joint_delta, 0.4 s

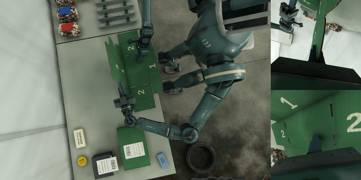R joints 92 33 -111 116 -114 45 -92, 416 -8 837, 24 44 -86, 16 -90 -41, 0. L joints 61 54 -68 78 -13 59 -86, 545 176 986, 17 -98 -2, 97 17 -17, 3. Torso joints 338. Base. Camera 480 335 1822, -2 -14 -99, -99 11 0

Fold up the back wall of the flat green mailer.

R493495496493494499503500 L445542544588487500358498 B500500500
